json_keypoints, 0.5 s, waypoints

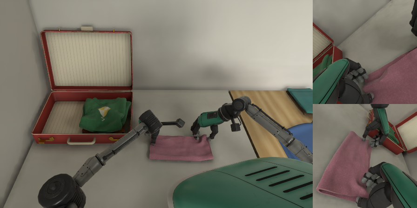R 620 -136 26, 1 0 -100, 35 94 0, 33, tips 15 23 124, 21 70 125, 4 71 125, -13 70 122, -28 71 110. L 645 70 25, 0 -1 -100, -99 11 0, 33, tips 15 -23 124, 21 -71 125, 4 -70 125, -13 -70 121, -28 -70 109. Base. Camera -8 182 769, 75 -14 -65, -15 -99 4
{"right": {"points": [618.6, -136.1, 146.1, 610.8, -161.0, 26.0, 629.1, -111.5, 26.2], "thumb": [14.8, 22.7, 124.1], "index": [21.0, 70.5, 125.1], "middle": [3.9, 70.6, 125.1], "ring": [-12.6, 69.6, 121.9], "little": [-27.7, 70.8, 109.6]}, "left": {"points": [644.4, 71.1, 145.0, 618.3, 73.1, 24.9, 670.7, 67.6, 25.0], "thumb": [15.3, -22.5, 123.9], "index": [20.9, -70.9, 124.6], "middle": [3.6, -69.7, 125.0], "ring": [-12.9, -69.6, 121.5], "little": [-27.6, -69.7, 109.4]}, "base": [0.0, 0.0, 0.000]}

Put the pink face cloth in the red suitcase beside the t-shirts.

{"right": {"points": [617.4, -141.1, 145.6, 610.0, -164.9, 25.5, 627.4, -117.8, 25.7], "thumb": [14.9, 23.9, 124.1], "index": [20.7, 69.9, 124.8], "middle": [3.8, 70.0, 124.9], "ring": [-12.8, 69.2, 121.6], "little": [-27.3, 71.9, 109.3]}, "left": {"points": [649.5, 69.9, 146.0, 624.6, 71.7, 25.9, 674.8, 66.4, 26.1], "thumb": [15.2, -23.7, 124.2], "index": [21.2, -69.8, 125.0], "middle": [3.5, -70.5, 124.9], "ring": [-12.8, -69.9, 121.4], "little": [-27.3, -71.6, 109.1]}, "base": [0.1, 0.1, 0.000]}
